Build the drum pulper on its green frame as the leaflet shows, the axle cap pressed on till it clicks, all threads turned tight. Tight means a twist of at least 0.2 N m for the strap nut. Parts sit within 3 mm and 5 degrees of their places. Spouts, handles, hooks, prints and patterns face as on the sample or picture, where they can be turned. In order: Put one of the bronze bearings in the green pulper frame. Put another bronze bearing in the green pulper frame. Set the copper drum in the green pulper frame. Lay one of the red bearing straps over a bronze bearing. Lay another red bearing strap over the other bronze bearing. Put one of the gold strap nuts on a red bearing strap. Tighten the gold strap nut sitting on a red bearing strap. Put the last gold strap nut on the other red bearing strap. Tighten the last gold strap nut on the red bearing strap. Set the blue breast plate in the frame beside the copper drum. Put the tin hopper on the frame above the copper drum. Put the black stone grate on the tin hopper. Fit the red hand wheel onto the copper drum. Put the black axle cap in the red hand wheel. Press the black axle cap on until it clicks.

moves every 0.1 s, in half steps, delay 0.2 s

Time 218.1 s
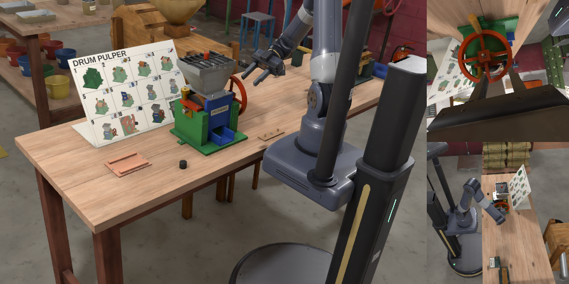C531 R546646607438552441574515434047e596552586

R498462404530466495500
R490470403528464495500
R480476400526464495500
R472484406524464496500
R464490405524462496500
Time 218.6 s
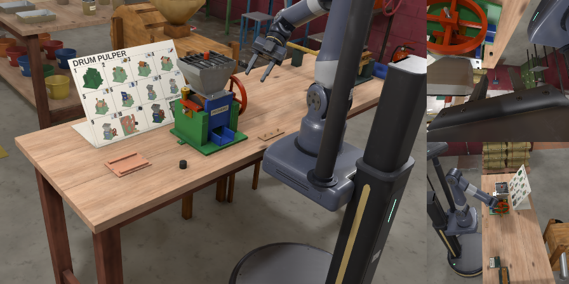C531 R546636584457569441589524462047e601546559

R459494410522462496500
R451498409519460494500
R445504413519458494500
R439508418518458494500
R436512422513458493500
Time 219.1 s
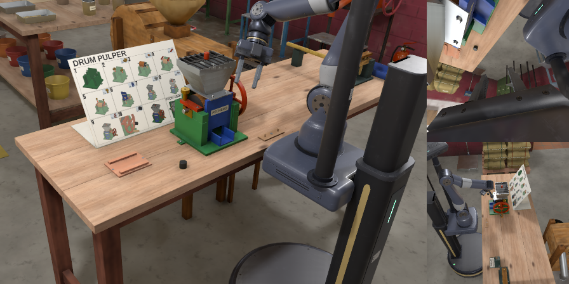C531 R534633556484584448597523507047e610547551

R430520427511458493500
R427526431511458491500
R424534441509458491500
R421542450507458491500
R422554464505458489500
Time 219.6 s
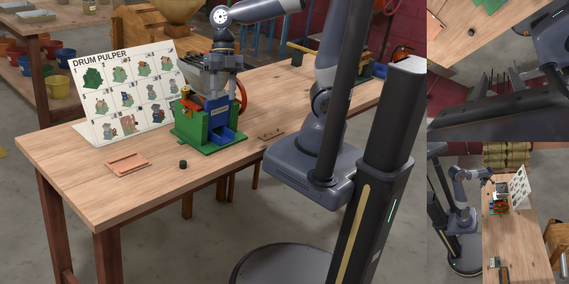C531 R518637538508590456589513543047e592547556

R423564476503458488500
R433574489501462490500
R442584500501464490500
R455594509501472492500
R465598514499480494500
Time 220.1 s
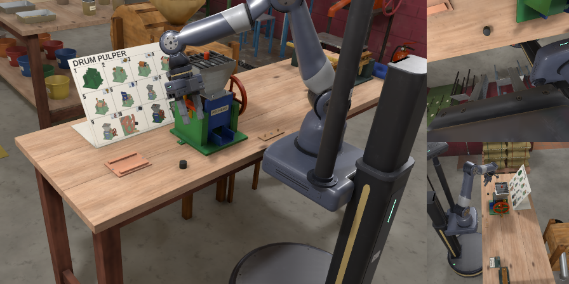C531 R497656530534589469564502577047e551563553

R481588512500488498500
R491578509500494500500
R498556504500498500500
R500532502
R500514502
